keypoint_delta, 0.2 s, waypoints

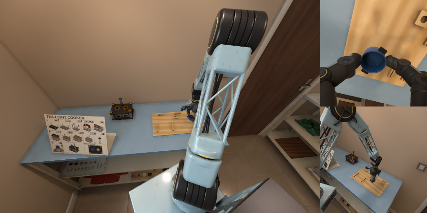R 254 751 644, 0 100 0, -37 0 93, 39, tips 0 -33 176, 30 100 174, 0 30 178, -30 99 175. Base. Camera 1759, 0 70 71, 100 0 0

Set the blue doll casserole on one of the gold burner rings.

R451459511495500512504500485t500508498i500495502m500489497r500499500 B500500500
